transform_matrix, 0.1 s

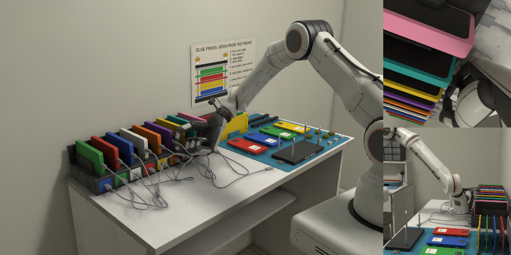R 731 166 97, 12 99 5, -11 6 -99, 0, tips 23 54 154, 26 78 156, 9 64 89, -14 61 79, -31 59 72. Base. Camera -287 748 572, 79 -51 -34, -55 -84 -2
matrix: 0.986 -0.110 0.122 0.731 -0.116 0.061 0.991 0.166 -0.116 -0.992 0.047 0.097; gripper: 0.000; thumb: 0.023 0.054 0.154; index: 0.026 0.078 0.156; middle: 0.009 0.064 0.089; ring: -0.014 0.061 0.079; little: -0.031 0.059 0.072
base: 0.000 0.000 0.000

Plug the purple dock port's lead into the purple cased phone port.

matrix: 0.989 -0.095 0.113 0.734 -0.107 0.066 0.992 0.167 -0.102 -0.993 0.055 0.097; thumb: 0.027 0.070 0.146; index: 0.029 0.064 0.148; middle: 0.009 0.063 0.090; ring: -0.015 0.061 0.079; little: -0.030 0.059 0.073
